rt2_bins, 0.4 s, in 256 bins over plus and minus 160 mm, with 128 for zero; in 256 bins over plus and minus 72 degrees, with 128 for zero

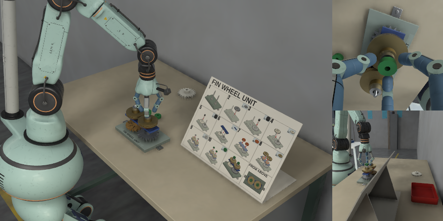R 295 -175 990, -1 1 -100, -98 20 1, 39, tips 0 -27 146, 24 13 146, -24 14 147. Base. Camera -530 -1317 1883, 53 66 -54, 78 -62 1

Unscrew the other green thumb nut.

0 128 128 128 128 128 114 189 128 130 128 126 127 128 130 127 128 128 128 128
